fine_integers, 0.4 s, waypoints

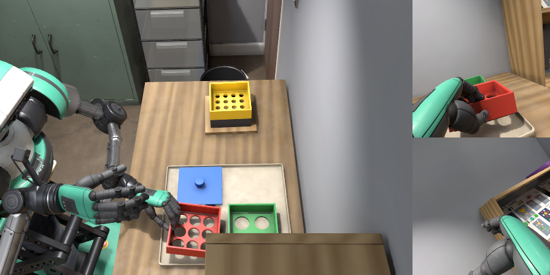R 519 -178 544, 77 63 -13, 62 -67 41, 96, tips 15 -12 123, 21 106 124, 4 106 125, -13 107 122, -28 104 102. L 505 -32 77, 48 -43 -76, -87 -15 -47, 3, tips 16 -39 122, 22 -59 125, 5 -55 125, -13 -57 122, -28 -64 109. Base. Camera 788 -605 1240, -16 61 -77, 98 18 -5
51854,-17795,54415,-19042,-11878,-19526,9600,1496,-1195,12309,2112,10564,12424,395,10618,12530,-1254,10668,12163,-2812,10437,10222,50454,-3184,7674,-21029,20326,-10770,262,1579,-3949,12232,2194,-5921,12503,512,-5501,12481,-1281,-5729,12206,-2772,-6371,10947,0,0,0

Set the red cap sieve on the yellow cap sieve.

51826,-17801,54423,-19042,-11881,-19527,9600,1493,-1192,12310,2112,10562,12425,393,10616,12531,-1256,10666,12164,-2813,10435,10223,50446,-3145,11187,-20973,20308,-10785,0,1473,-5841,11432,2070,-4891,12133,490,-4817,12211,-1283,-5723,12208,-2761,-6289,10942,2,-19,2
